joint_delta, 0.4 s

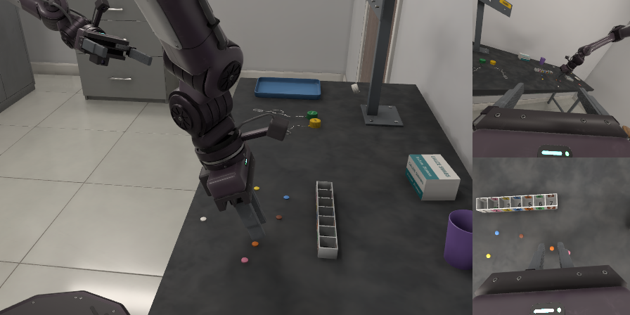R joints 10 92 -63 117 -26 -37 -38, 311 -448 41, 28 -25 -93, -68 -74 0, 26. L joints 9 63 -54 107 -16 40 -129, 356 67 172, 14 -99 -7, -92 -16 37, 110. Torso joints 804. Camera -45 -871 464, 53 70 -49, 80 -60 -1

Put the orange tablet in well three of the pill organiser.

R492472494471521496477500
